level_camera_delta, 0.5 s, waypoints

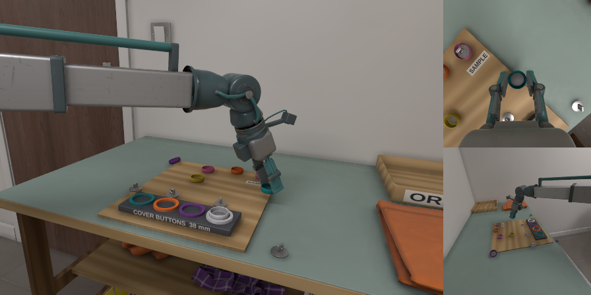R 120 261 614, 38 90 19, 44 0 -90, 36. Camera 320, 1 28 96, 100 -3 0

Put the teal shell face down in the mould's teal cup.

R291478468500490500497
